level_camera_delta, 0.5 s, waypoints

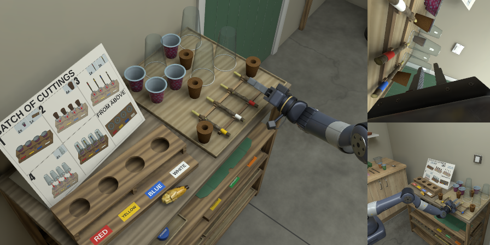R 237 1035 968, -74 -4 68, -42 -76 -50, 27. Base. Camera 1139, 1 79 61, 100 -1 0

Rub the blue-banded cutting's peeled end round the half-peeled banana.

R575538520562496434500 B500500500
